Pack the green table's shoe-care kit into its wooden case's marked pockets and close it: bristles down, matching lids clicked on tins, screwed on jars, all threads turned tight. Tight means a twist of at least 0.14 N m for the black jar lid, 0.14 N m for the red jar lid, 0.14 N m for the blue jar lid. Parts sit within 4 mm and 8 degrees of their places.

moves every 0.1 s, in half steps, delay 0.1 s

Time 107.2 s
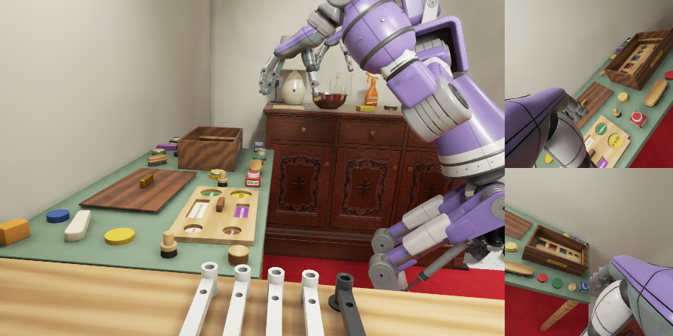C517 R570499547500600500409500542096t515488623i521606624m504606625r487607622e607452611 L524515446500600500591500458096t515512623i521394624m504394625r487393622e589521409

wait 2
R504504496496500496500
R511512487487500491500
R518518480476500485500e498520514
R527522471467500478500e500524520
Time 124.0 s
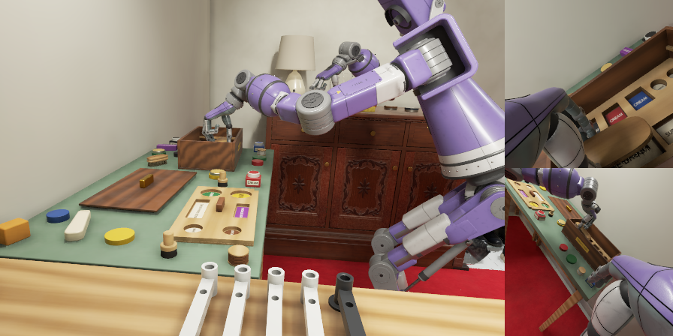C517 R578528602500600500406500465096t515488623i524606624m506606625r490540566e658516641 L473566532500600500600500495036t514496625i521444625m504444624r490459566e545531474

L500530498
L500512500
hold
hold
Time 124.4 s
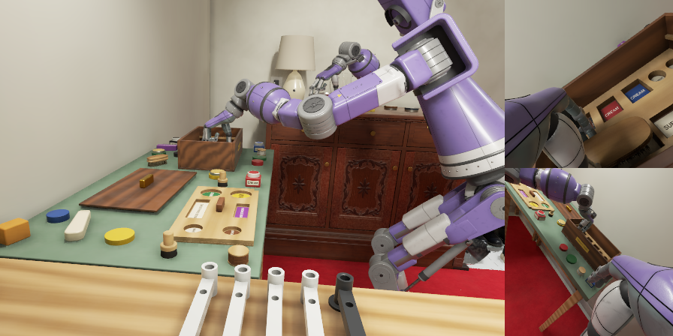C517 R578528602500600500406500465096t515488623i524606624m506606625r490540566e658516641 L472570532500600500600500495036t514496625i521444625m504444624r490459566e546533474

L502504498502500498500
L505508497505502495500
L504510499
L502510498
L500510500
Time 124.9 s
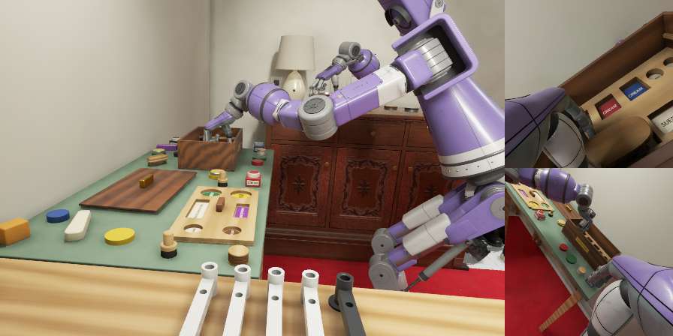C517 R578528602500600500406500465096t515488623i524606624m506606625r490540566e658516641 L473571532502600502600498494036t514496625i521444625m504444624r490459566e547534474

L498510500
L500512500
L500514500
L500514500
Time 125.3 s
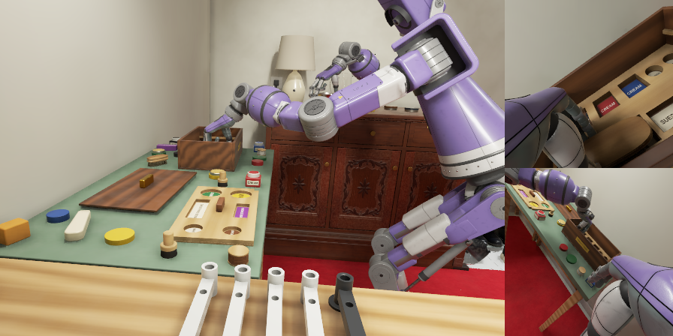C517 R578528602500600500406500465096t515488623i524606624m506606625r490540566e658516641 L473574532502600502600498494036t514496625i521444625m504444624r490459566e547535474

L500514500
L500510500
hold
Lt502494499m500507497
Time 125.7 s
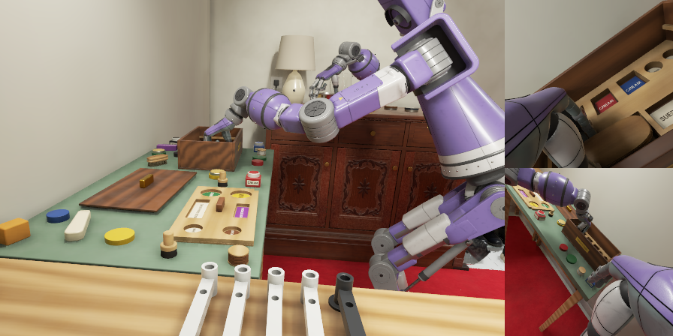C517 R578528602500600500406500465096t515488623i524606624m506606625r490540566e658516641 L473576532502600502600498494036t513496625i521444625m504444624r490459566e548535474

Lt503493499
Lt505503500i500496500m500496500
Lt505503501i499496500m501496500
Lt504498502m501496500
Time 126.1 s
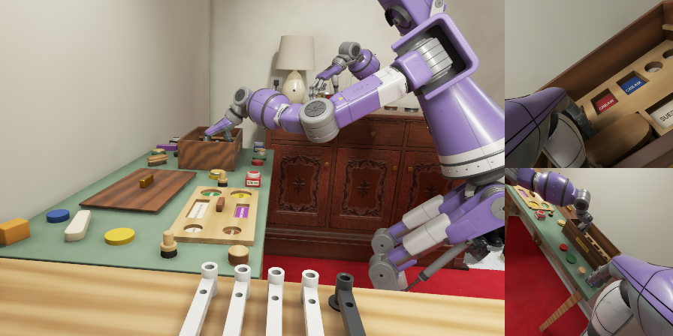C517 R578528602500600500406500465096t515488623i524606624m506606625r490540566e658516641 L473576532502600502600498494041t518499625i520443624m504443623r490459566e548535474

Lt500500502i498496500m501496500
L500502500t497503500i499496500m500495500
Lt493507498i500496500
Lt491504498i502496500
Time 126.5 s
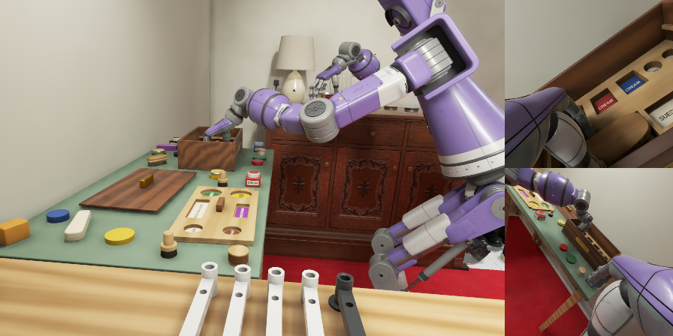C517 R578528602500600500406500465096t515488623i524606624m506606625r490540566e658516641 L473576532502600502600498494047t517502626i519441623m505438623r490459566e548535474

Lt491503498i502496500
Lt498501499i502495500
Lt502501500i502493501m499498501
Lt504501500
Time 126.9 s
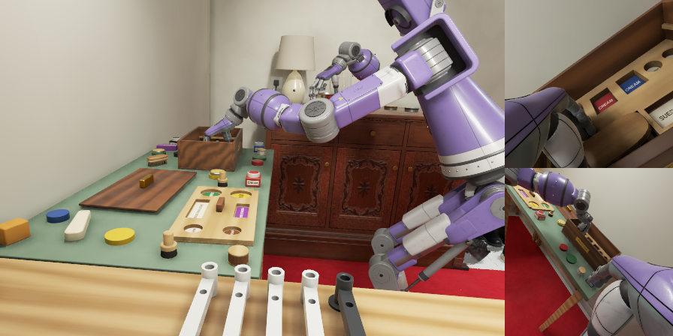C517 R578528602500600500406500465096t515488623i524606624m506606625r490540566e658516641 L473576532502600502600498494052t510505624i521436623m505438623r490459566e548536474

Lt503501500i500499501m498497502
Lt505503499i498504500
L500498500t506503499i498504500
L500476500t507502500i498504500m501497501
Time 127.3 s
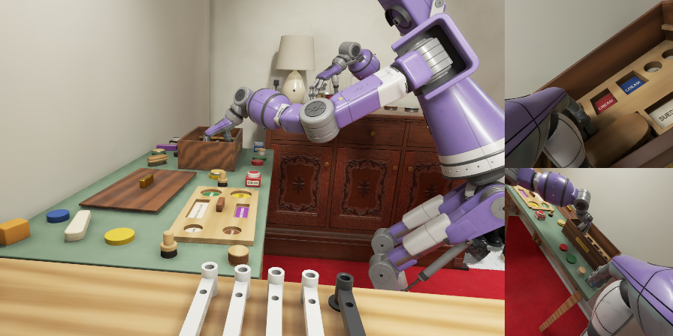C517 R578528602500600500406500465096t515488623i524606624m506606625r490540566e658516641 L473576532502600502600498494053t514505624i521436624m503437624r490459566e548535474

L500446500t506503500i499501501e487476494
L502416500i500499500m502501499
L507406497t500501500m501502499
L528412488t495500499m500502499
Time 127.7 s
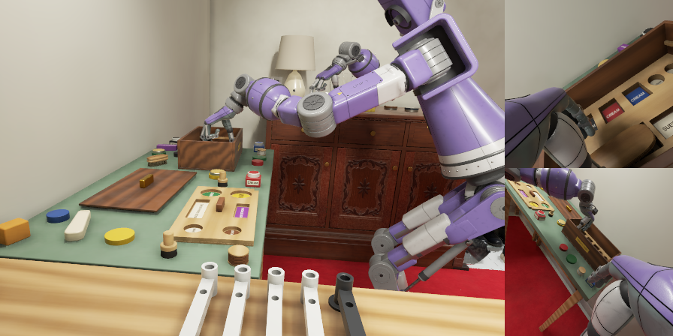C517 R578528602500600500406500465096t515488623i524606624m506606625r490540566e658516641 L474561532502600502600498494052t521504625i520437624m505435624r490459566e545530473

L554430477t494502499
L577458467m500501500
L588482460i501501501m500501501e522514432
L593496457i501502501m500501501e526514431
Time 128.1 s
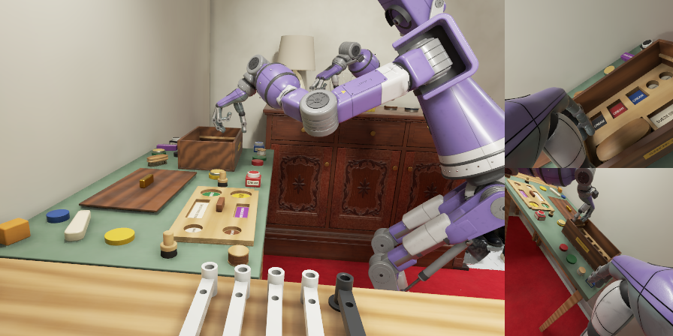C517 R578528602500600499406500465096t515488623i524606624m506606625r490540566e658516641 L488551526501600502600499494054t515505624i520437624m504437624r490459566e547531462

L593496459e527512435
L580498465i500500501
L556498474
L530500486
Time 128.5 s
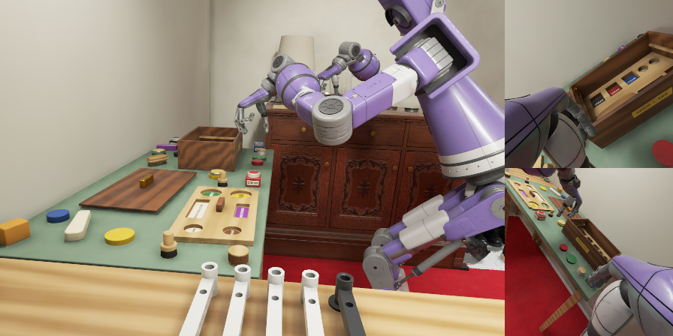C517 R578528602500600500406500465096t515488623i524606624m506606625r490540566e658516641 L503550519501600502600499494053t515505624i521438625m504437625r490459566e551533452

hold
Li500501500
hold
hold
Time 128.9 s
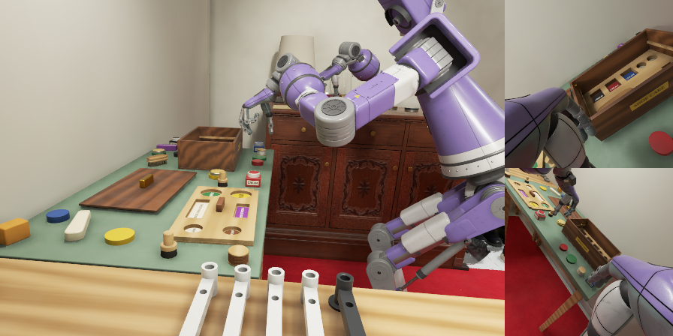C517 R578528602500600500406500465096t515488623i524606624m506606625r490540566e658516641 L505550518502600502600498494053t515505624i521438626m504437625r490459566e552533450

B505501503
B514502507
B525503513
B536504518
B545505522
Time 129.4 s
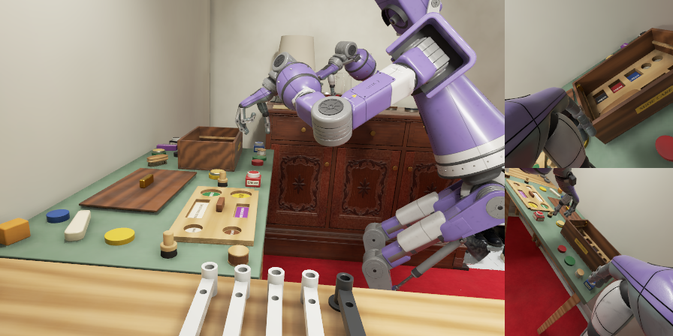C517 R572527602500600500407500463096t515488623i524606624m506606625r490540566e651516643 L501550516502600502600498496053t515505624i521438626m504437625r490459566e548533450

B553506526
B558507529
B564509532
B567509534
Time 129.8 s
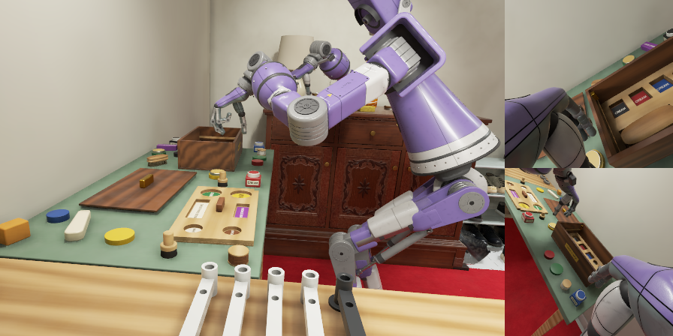C517 R545528602500600500410500456096t515488623i524606624m506606625r490540566e621516649 L480550511502600502600498503053t515505624i521438626m504437625r490459566e533533448

B570510536
B569509535
B568509535
B565509533
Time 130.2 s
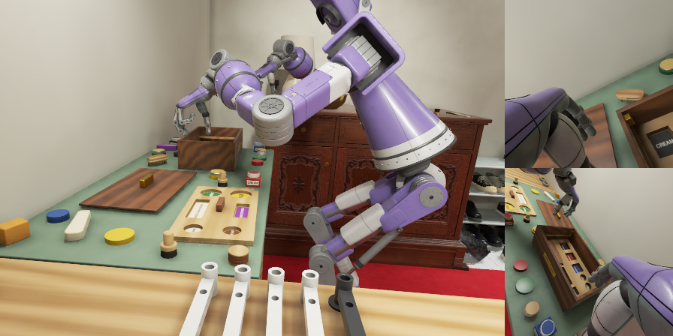C517 R504528598500600500416500446096t515488623i524606624m506606625r490540566e569516653 L450551500502600502599498514053t515505624i521438626m504437625r490459566e507533443

B562508532
B555507528
B548506525
B540505520
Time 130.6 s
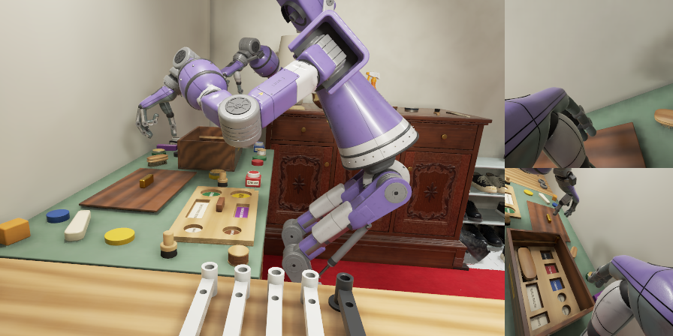C517 R476528593500600500420500440096t515488623i524606624m506606625r490540566e542516652 L429551491502600503597498522053t515505624i521438626m504437625r490459566e494533439

B531504516
B521502510
B510501505
hold
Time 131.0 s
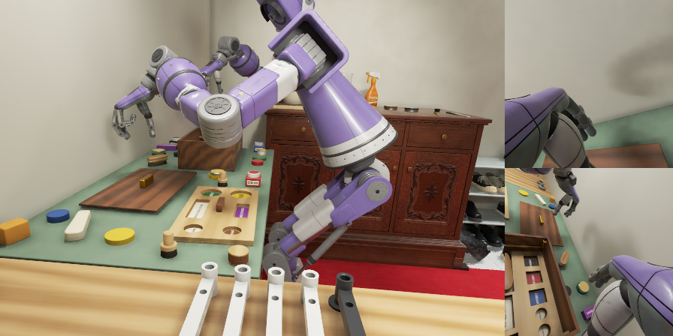C517 R458528588501600500423500436096t515488623i524606624m506606625r490540566e522516651 L417551484502600503596498527053t515505624i521438626m504437625r490459566e485533436

hold
hold
hold
hold
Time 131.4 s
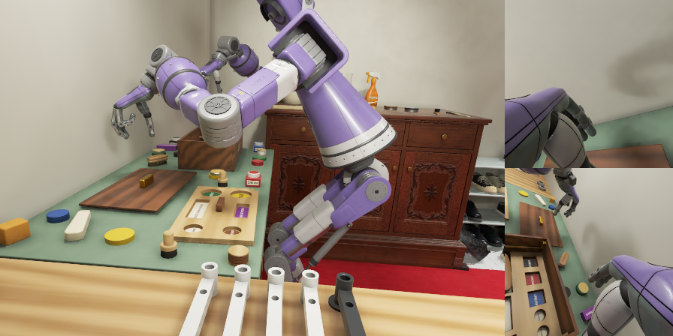C517 R459528588500600500423500436096t515488623i524606624m506606625r490540566e521516651 L418550483501600503596498527053t515505624i521438626m504437625r490459566e484533435

hold
hold
E488500
E461500
E428500
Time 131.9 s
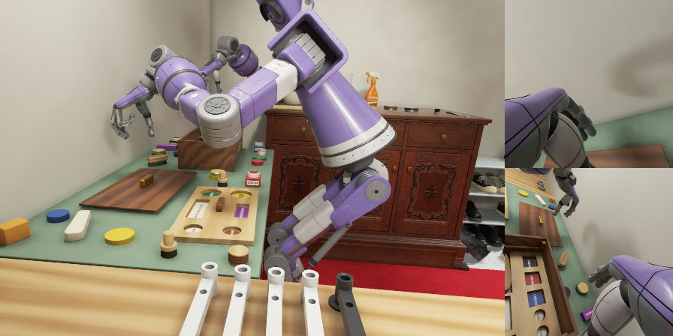C517 R458528588500600500423500436096t515488623i524606624m506606625r490540566e521516651 L417550483501600503596498527053t515505624i521438626m504437625r490459566e484533435

E402500
E394500
E409500
E441500
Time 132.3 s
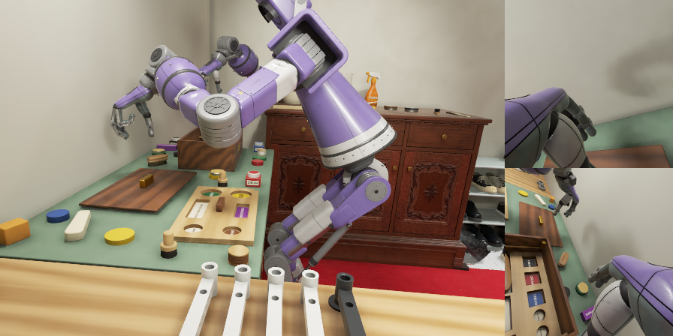C517 R458528588500600500423500436096t515488623i524606624m506606625r490540566e521516651 L417550483501600503596498527053t515505624i521438626m504437625r490459566e484533435

hold
hold
hold
hold
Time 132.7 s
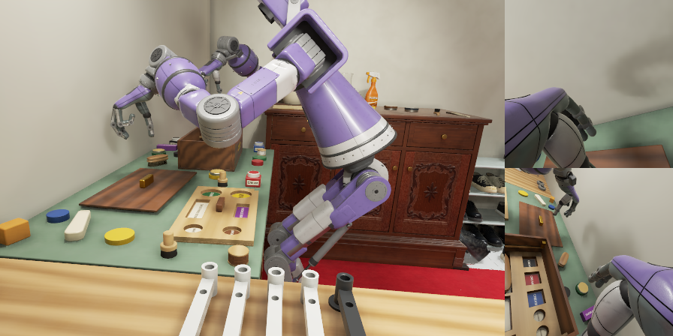C517 R458528588500600500423500436096t515488623i524606624m506606625r490540566e521516651 L417550483501600503596498527053t515505624i521438626m504437625r490459566e484533435

hold
hold
R485516483500496500500t500503501i500494501m500497500
R467532466500490500500t500508501i500489501m500492500
R452546450500484500500t500512501i500486501m500488500
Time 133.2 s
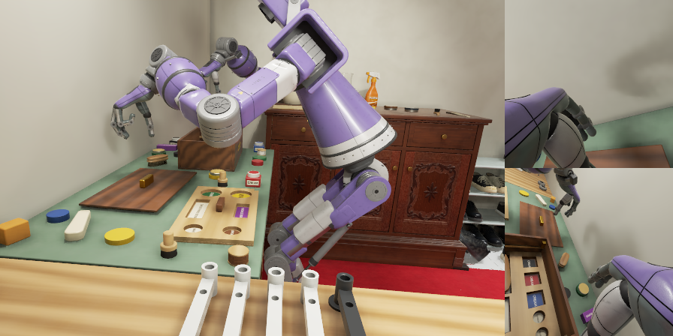C517 R456530585500600500425500434096t515489623i524601625m506605625r490540566e520517650 L418550484501600503596498527053t515505624i521438626m504437625r490459566e484533435

R445554444500482500500t500512500i500488500m500488500
R443558438500482500500t500511500i500489500m500488500
R443558438500482502500t500512500i500491500m500488500
R445558440500482502500t500507500i500496500m500494500
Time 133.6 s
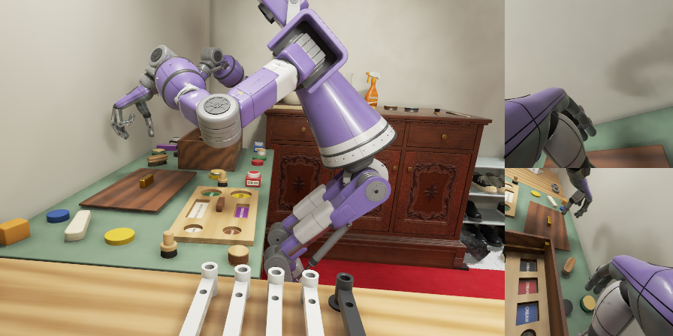C517 R445541574501600500434501425068t515505624i524585626m506589625r490540566e507526641 L417550483501600502596498527053t515505624i521438626m504437625r490459566e484533435

R447562442500482502500t500505500i500497500m500495500
R458562455500486502500t500504500i500497500
R472564472500492502500t501518498i499490499m500491498r500500498
R485560485t500502500i500499500m500498500r500500501
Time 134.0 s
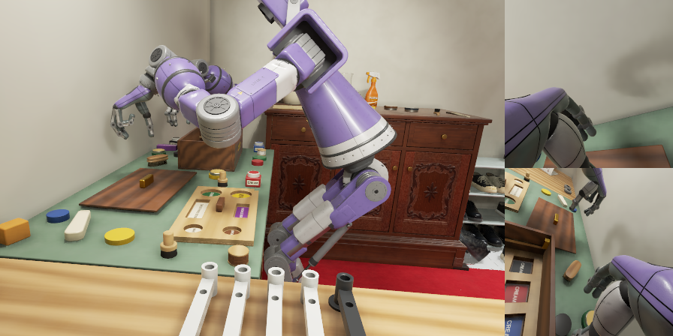C517 R435554563501600500443501418054t515512624i524580626m506582625r490540566e498533630 L417551483501600503596498527053t515505624i521438626m504437625r490459566e484533435

R496550494t500497500i500503500r500500501
R500530498t499492501r500500501
hold
hold
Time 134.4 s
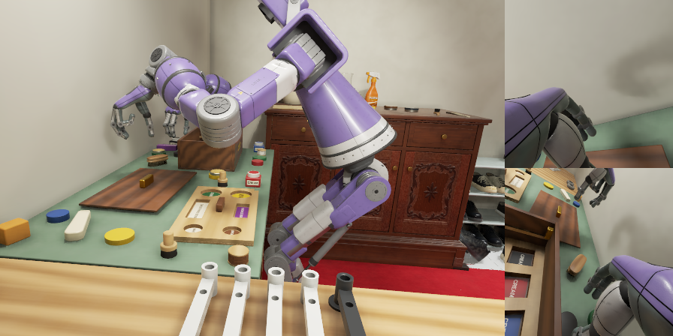C517 R434563562500600500443500418052t515513624i523581625m506581625r490540566e499537628 L417550483501600503596498527053t515505624i521438626m504437625r490459566e484533435

hold
hold
R500526502
R498554502
R500568502
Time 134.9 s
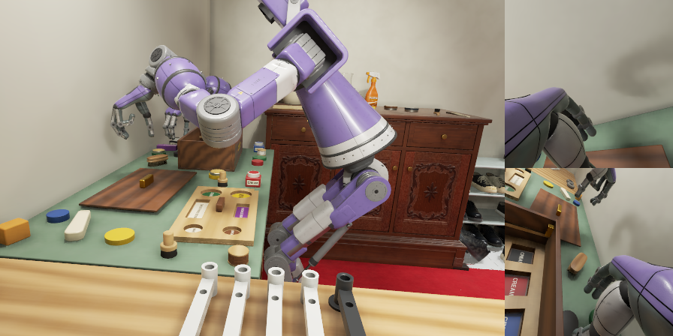C517 R434568562500600500443500418053t515513625i523581625m506581625r490540566e501539628 L418550483501600503596498527053t515505624i521438626m504437625r490459566e484533435

R500564502
R500558502
R500548500
R500528500
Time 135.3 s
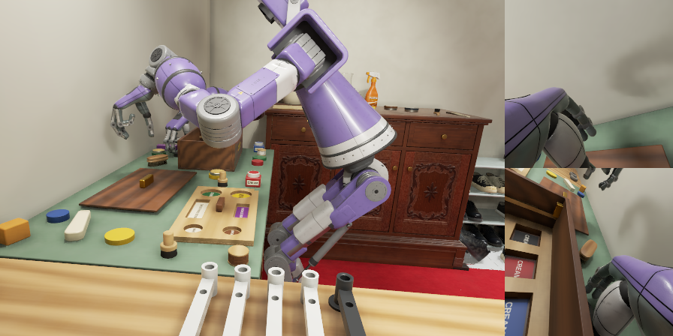C517 R434579563500600500443500418053t515513625i523581625m506581625r490540566e504543627 L418550483501600503596498527053t515505624i521438626m504437625r490459566e484533435

hold
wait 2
R500500500500498500500t500507500i500495500m500495500
hold
Ri500495500m500495500
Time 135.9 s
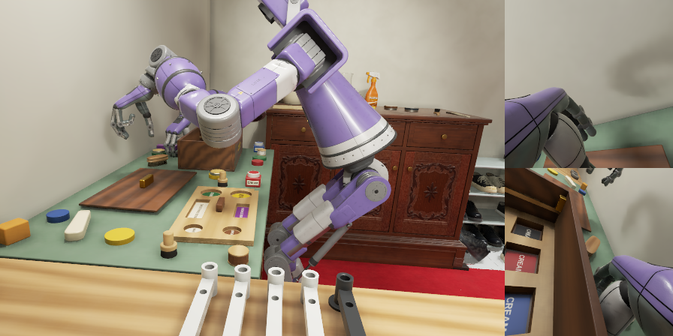C517 R434581563500600500444500417047t515516625i523579625m506578625r490540566e505544626 L417550483501600503596498527053t515505624i521438626m504437625r490459566e484533435

Rt500505500i500495500m501495500
Rt500504500i500495500m501495500
Rt500501500i500495500m500495500
Rt500504499i500499499m500498499
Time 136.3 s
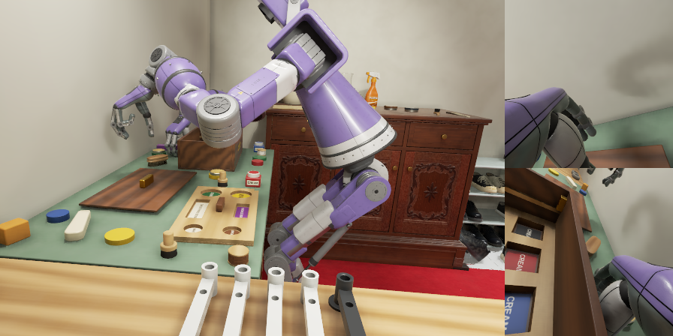C517 R434581563500600500444500417039t515520625i523574626m507574626r490540566e505544626 L417550483501600503596498527053t515505624i521438626m504437625r490459566e484533435

Rt501512497i500497499m500496498r500500498
Rt502519496i499494499m500494498r500500497
Ri499492499m499492498r500500497
Ri499491499m499491498r500500497
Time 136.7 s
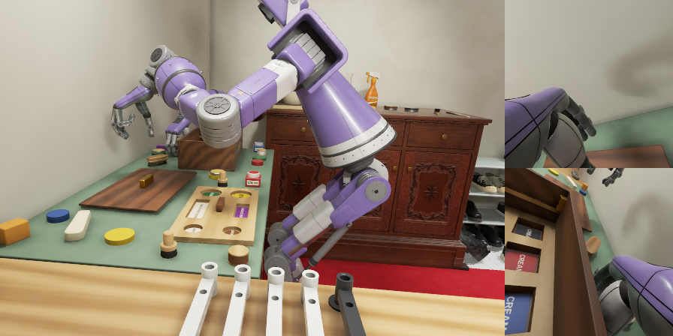C517 R434581563500600500444500417036t515522624i524574625m506573625r490540564e505544626 L417550483501600503596498527053t515505624i521438626m504437625r490459566e484533435

R500494500t501516496i499491498r500500497
R500470502r500500497
R496442506r500500497
R492432527500492500500
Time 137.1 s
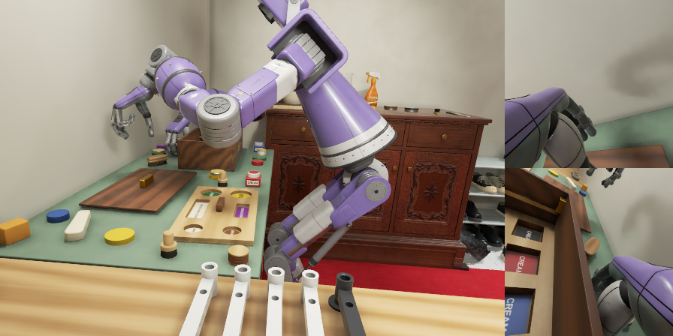C517 R434579563500600500444500417036t515522624i524573625m506572625r490540561e504543627 L417550483501600503596498527053t515505624i521438626m504437625r490459566e484533435

R486436549500484500500r500501497
R478460574500474500500
R473482590500466498500
R470494601500462498500t500517496r500501499
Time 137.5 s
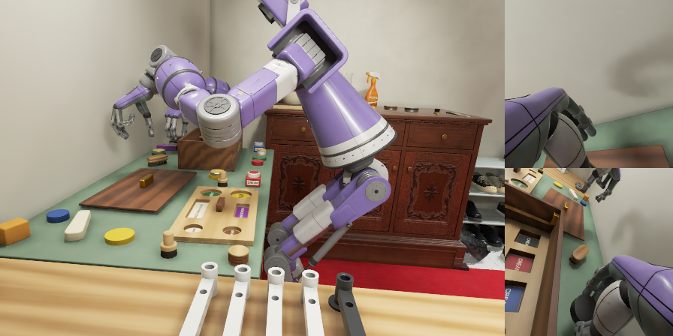C517 R431567572500600500453500412036t515522624i524573625m506572625r490541557e501536631 L418550483501600503596498527053t515505624i521438626m504437625r490459566e484533435

R468500603500462500500
R468500603500464500500
R470502599500466500500
R478512576502472500500
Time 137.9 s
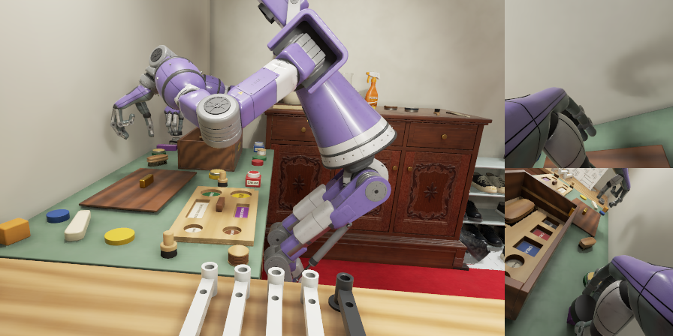C517 R425566593500600499478499402036t514522624i524573625m506573625r490542556e497530632 L418550483501600503596498527053t515505624i521438626m504437625r490459566e484533435

R488522545502482502500
R494518521
R496506506502498500500
hold
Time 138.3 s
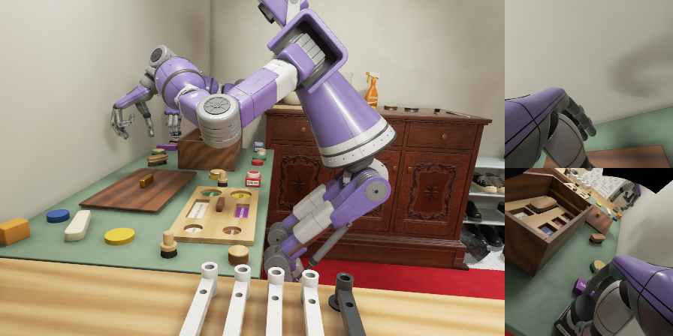C517 R422569605500600499492499400036t514522624i524573625m506573625r490542556e492527629 L417551483501600503596498527053t515505624i521438626m504437625r490459566e484533435

hold
R500506502500500502500
R500512504498500504500
R500512504
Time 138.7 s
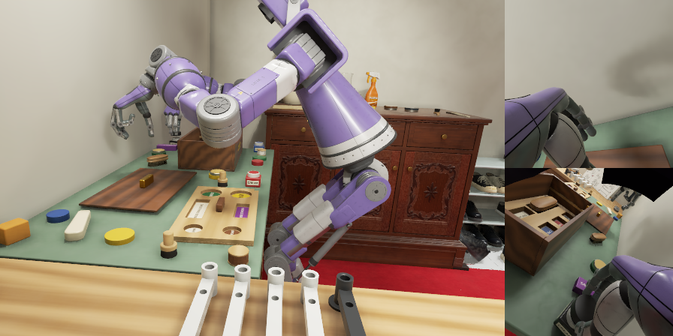C517 R422569605500600500493500400036t514522624i524573625m506573625r490542556e492527629 L417550483501600503596498527053t515505624i521438626m504437625r490459566e484533435

R500510502
R500508500
R500510498
R500512500
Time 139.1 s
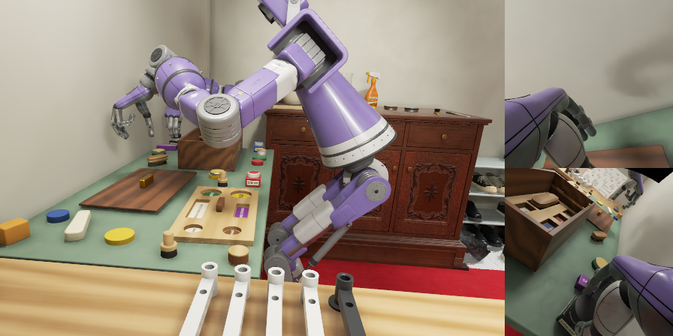C517 R422572605498600499493499400036t514522624i524573625m506573625r490542556e493528629 L417550483501600503596498527053t515505624i521438626m504437625r490459566e484533435

R500512500t502517496m501491497r500501499
R500508500
hold
hold
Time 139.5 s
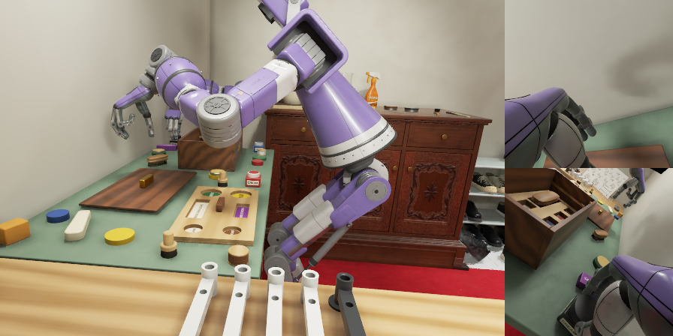C517 R422573605498600499493499400036t515521624i524572625m507572625r490543555e493529629 L418550483501600503596498527053t515505624i521438626m504437625r490459566e484533435

R500506500
R500508500500504498500
R502508500500520498500
R502508502500542500500
R502508502500568500500e564518543
R502508502500588500500
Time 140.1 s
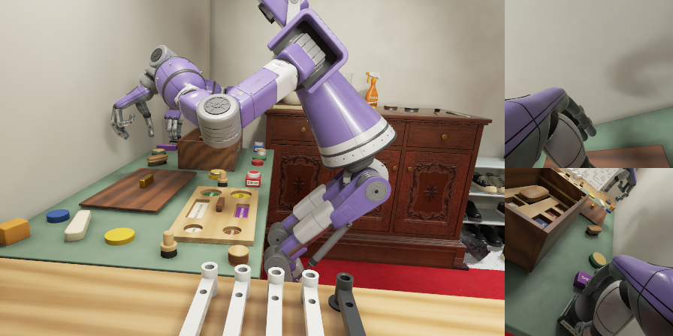C517 R422574605498600499478499402036t514521624i524572625m507572625r490543555e497530631 L418550483501600503596498527053t515505624i521438626m504437625r490459566e484533435

R502510502500598500500
R502510500500600500500t503517497
R502510500498602500500
R502510500498600500500
